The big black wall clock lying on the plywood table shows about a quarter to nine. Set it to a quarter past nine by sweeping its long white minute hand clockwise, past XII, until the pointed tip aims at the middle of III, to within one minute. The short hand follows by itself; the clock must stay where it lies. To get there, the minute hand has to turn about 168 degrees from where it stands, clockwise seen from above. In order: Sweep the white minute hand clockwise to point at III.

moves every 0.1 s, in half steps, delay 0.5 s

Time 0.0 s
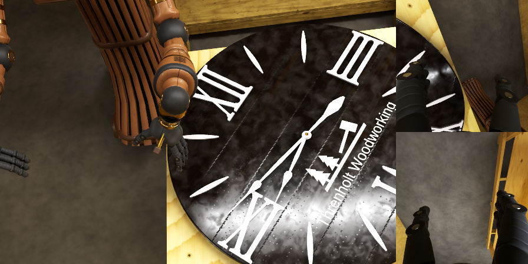C561 R296834406500600500600500503126t500425645i523574647m500574647r477574647e294803487 L418834411463591483412471538126t500576645i523426647m500426647r477426647e431812500

hold
L511500499499500497500
L529502494494500492500
L554502489490502484500
R501498503 L574504485488502479500
L587506481485500474500
L592506480484500472500
L596506481484502472500
L596506481482502469500
L596506481482502469500
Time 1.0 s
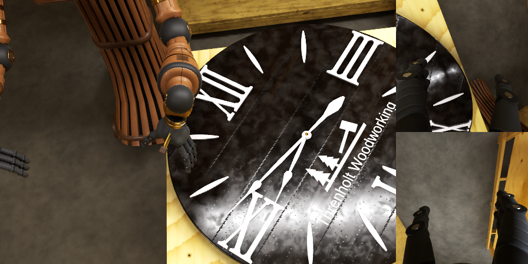C561 R296834405500600500600500503126t500425645i523574647m500574647r477574647e294803487 L427834409470593478410480540126t500576645i523426647m500426647r477426647e433812501

L595506483482502469500
L595508483482502469500
L595510483482500469500
L593510485480500469500
L593510485480502469500
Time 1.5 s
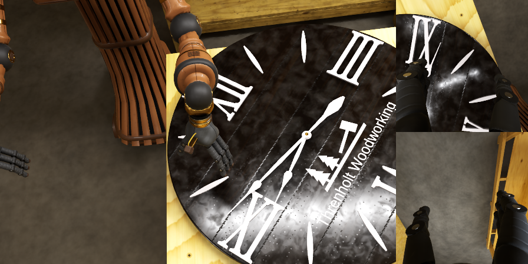C561 R296834406500600500600500503126t500425645i523574647m500574647r477574647e294803487 L456837403497593463410514542126t500576645i523426647m500426647r477426647e443811504

L590514486480502469500
L590514486480502469500
L588518487482502469500
L586520487482502469500
L576520490482502471500
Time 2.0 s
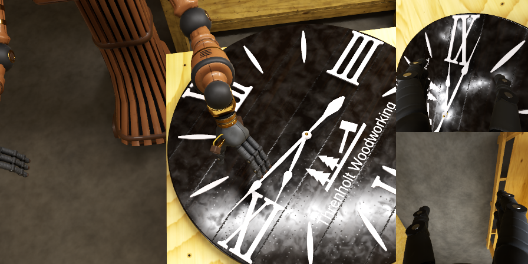C561 R296834406500600500600500503126t500425645i523574647m500574647r477574647e294803487 L483839398522583448420545539126t500576645i523426647m500426647r477426647e450812509

L563518492484500476500
L545516495488500484500
L528512496491500489500
L515506498496500492500
hold
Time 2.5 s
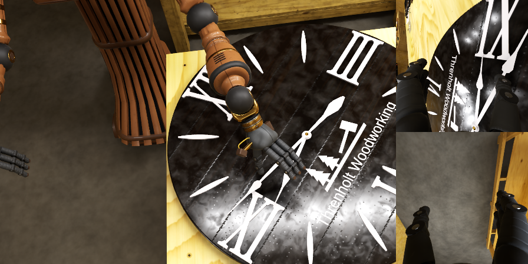C561 R296834406500600500600500503126t500425645i523574647m500574647r477574647e294803487 L507844395541564436437571531126t500576645i523426647m500426647r477426647e454812513

hold
hold
hold
R500498500 L489510503
L478520504
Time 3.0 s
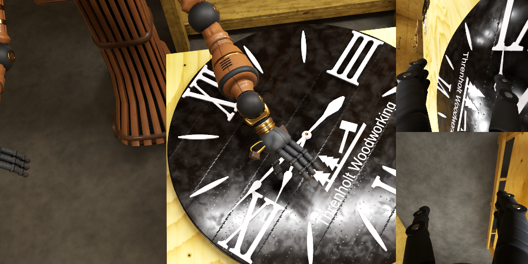C561 R296834406500600500600500503126t500425645i523574647m500574647r477574647e294803487 L514846393547556432445579526126t500576645i523426647m500426647r477426647e455811513

L476526503
L480526504
L481524507
L482520511
L481510515500502500500
L480502517502502501500
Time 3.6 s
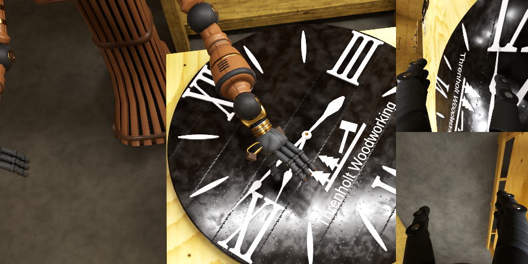C561 R296834406500600500600500503126t500425645i523574647m500574647r477574647e294803487 L511850394547556432444579526126t500576645i523426647m500426647r477426647e453813514

L476500524
L470500530502500501500
L464500543502498501500
L460498555504496501500
L461500574504492499500
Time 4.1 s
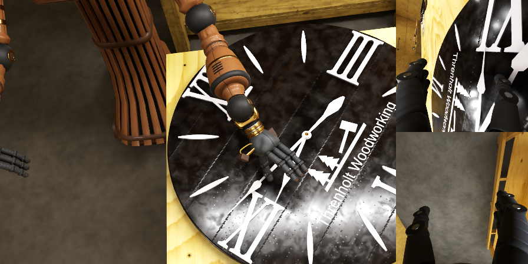C561 R296834405500600500600500503126t500425645i523574647m500574647r477574647e294803487 L506854397547556432445579527126t500576645i523426647m500426647r477426647e452818518

L462498589504490499500
L468500597504486499500
L480498599504482499500
L494500601504478499500
L504500602504476499500
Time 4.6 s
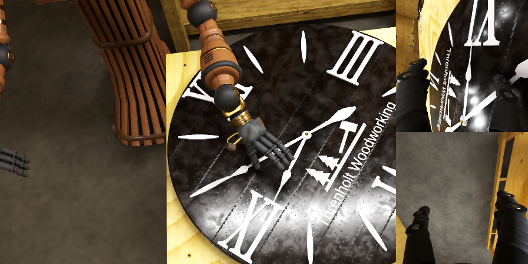C561 R296834405500600500600500503126t500425645i523574647m500574647r477574647e294803487 L496854410549558435444578527126t500576645i523426647m500426647r477426647e452827533

L515500601504476499500
L524500599504474499500
L535498597503470497500
L543498593503468497500
L553500587504468499500
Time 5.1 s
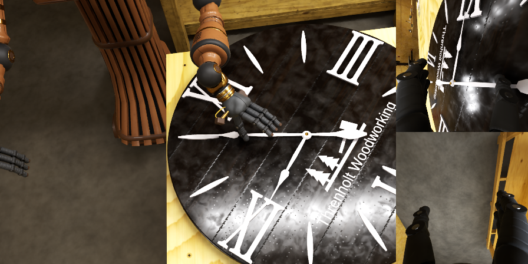C561 R296834405500600500600500503126t500425645i523574647m500574647r477574647e294803487 L491854438559560446440577520126t500576645i523426647m500426647r477426647e457831554

L561500581504468499500
L569498576503466499500
L575498569503466499500
L584498561503466499500
L588498554503464499500
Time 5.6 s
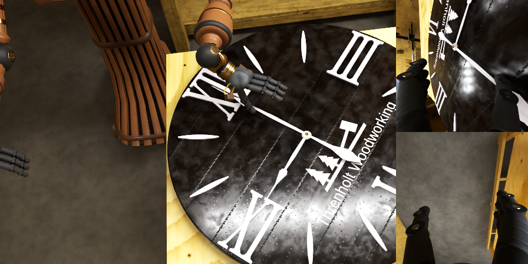C561 R296834406500600500600500503126t500425645i523574647m500574647r477574647e294803487 L499854462570561463437577507126t500576645i523426647m500426647r477426647e466825567

L591498543501464498500
L595498531501464498500
L599498518501464498500
L599498505499466497500
L587498495499472496500
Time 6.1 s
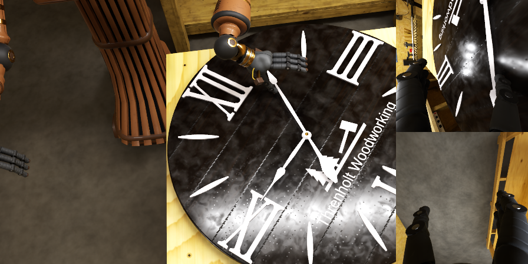C561 R296834406500600500600500503126t500425645i523574647m500574647r477574647e294803487 L519854481579561488438578489126t500576645i523426647m500426647r477426647e481810573

L573500487499478496500
L557500484499482497500
L543498482499488497500
L529498486499492497500
L518498491499496497500
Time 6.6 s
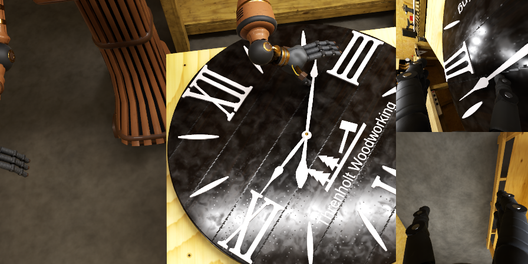C561 R296834406500600500600500503126t500425645i523574647m500574647r477574647e294803487 L548854488579559516447579468126t500576645i523426647m500426647r477426647e482808561

L508498494
hold
hold
L493482502500502500500
L489462503500504500500
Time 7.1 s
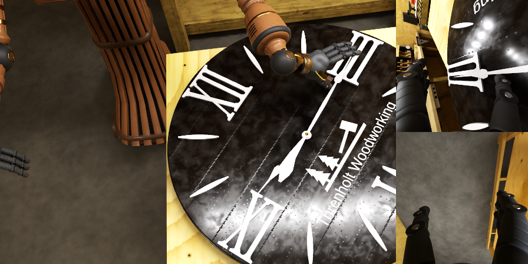C561 R296834405500600500600500503126t500425645i523574647m500574647r477574647e294803487 L558854485577558525452579462126t500576645i523426647m500426647r477426647e479810549

L481442500499506502500
L469430499499508502500
L456424495499510502500
L444426491499510502500
L436430489499508502500
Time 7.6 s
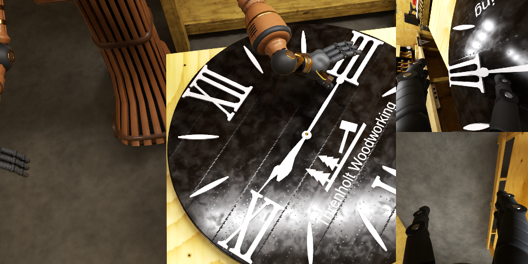C561 R296834405500600500600500503126t500425645i523574647m500574647r477574647e294803487 L558850484578558523452580462126t500576645i523426647m500426647r477426647e480808550

L431438487501508503500
L425444485501510503500
L423450485501510503500
L426458488499508502500
L435466488499506502500
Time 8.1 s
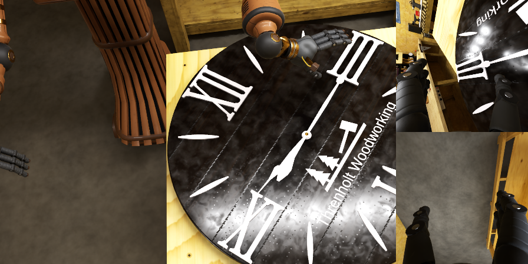C561 R296834406500600500600500503126t500425645i523574647m500574647r477574647e294803487 L547833482579559516449579466126t500576645i523426647m500426647r477426647e487800557

L450476491499506502500
L468486494
L486494498
hold
L499500502
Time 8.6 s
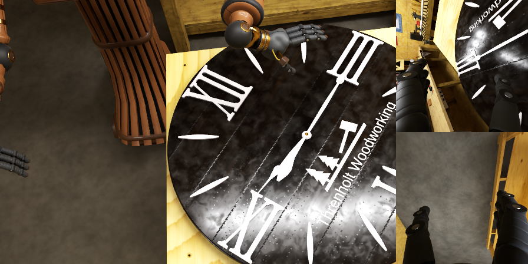C561 R296834406500600500600500503126t500425645i523574647m500574647r477574647e294803487 L525819478579560509444578471126t500576645i523426647m500426647r477426647e488799557

L499500502
hold
hold
hold
hold
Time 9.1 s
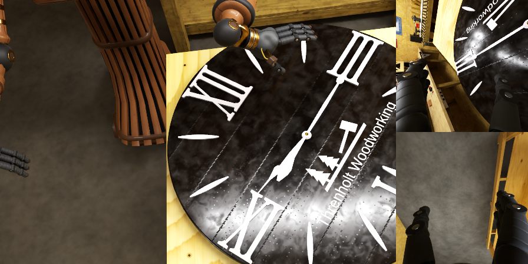C561 R296834405500600500600500503126t500425645i523574647m500574647r477574647e294803487 L521817477579561508444577471126t500576645i523426647m500426647r477426647e486801555

hold
hold
hold
hold
hold
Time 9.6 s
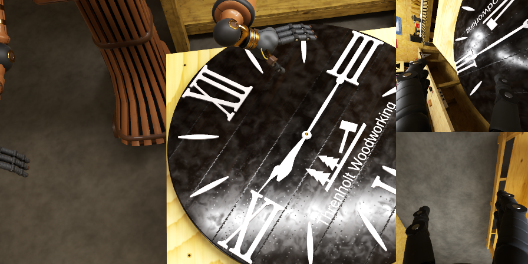C561 R296834406500600500600500503126t500425645i523574647m500574647r477574647e294803487 L521817477579561508444577472126t500576645i523426647m500426647r477426647e486801556

hold
hold
hold
hold
hold
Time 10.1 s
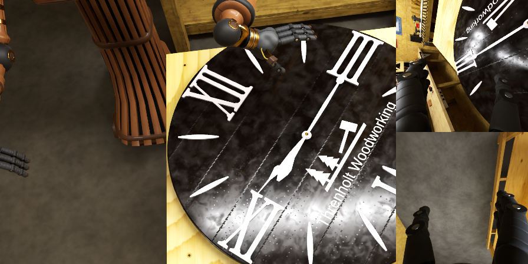C561 R296834406500600500600500503126t500425645i523574647m500574647r477574647e294803487 L521817477579561508444577471126t500576645i523426647m500426647r477426647e486801555

hold
hold
hold
hold
hold
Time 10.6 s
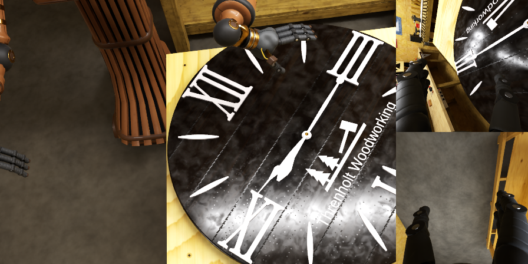C561 R296834406500600500600500503126t500425645i523574647m500574647r477574647e294803487 L521817477579561508444577471126t500576645i523426647m500426647r477426647e486801556

done
